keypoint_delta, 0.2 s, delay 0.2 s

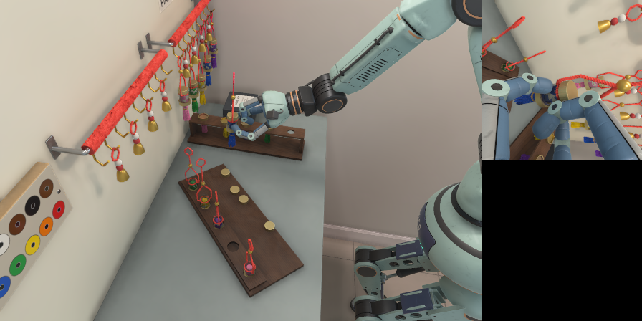R -21 539 717, -95 33 1, -17 -53 83, 27, tips 0 -21 136, -18 -11 96, -19 13 148. Base. Camera 1564, 0 69 72, 100 0 0

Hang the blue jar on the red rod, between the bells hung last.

R412489446497492518504509495t500503499i500500500m504496498 B500500500
